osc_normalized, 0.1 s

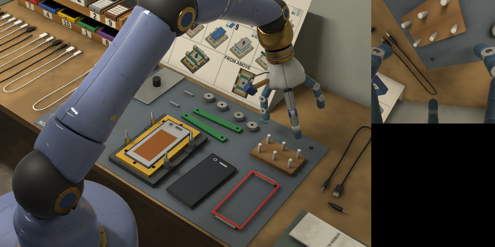R 629 -149 88, 4 -36 -93, 82 54 -18, 130, tips 0 -72 147, 63 36 147, -63 37 147. Base. Camera -268 -530 865, 60 47 -65, 63 -78 2

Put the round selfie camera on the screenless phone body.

[0.003, -0.008, -0.004, 0.014, -0.001, 0.000, -0.60, 0.000, 0.011, 0.000, -0.023, -0.014, 0.003, 0.024, -0.013, 0.003, 0.000, 0.000, 0.000]
